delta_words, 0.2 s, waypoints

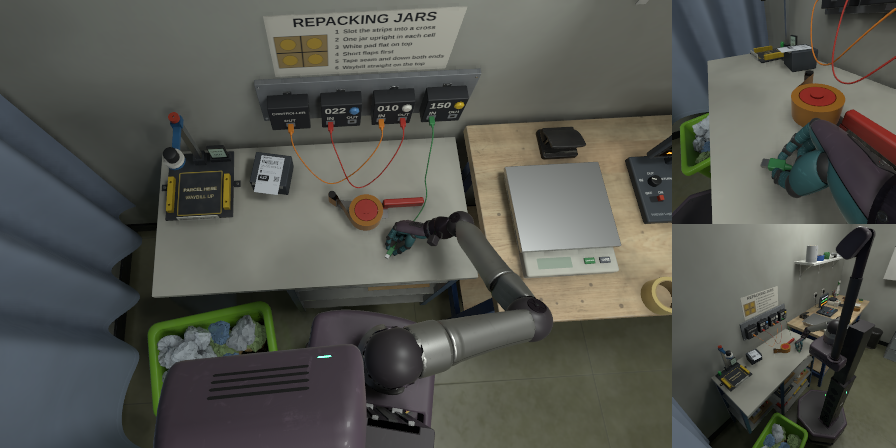R 176 1339 367, -41 78 -47, -75 0 66, 3, tips 16 33 124, 16 59 125, 7 44 65, -10 41 57, -22 40 52. Base. Camera 1353, 0 95 32, 100 0 0

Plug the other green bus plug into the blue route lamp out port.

R left 1 close 3t500503499i501497499m500501498r499501499l500500500 B500500500
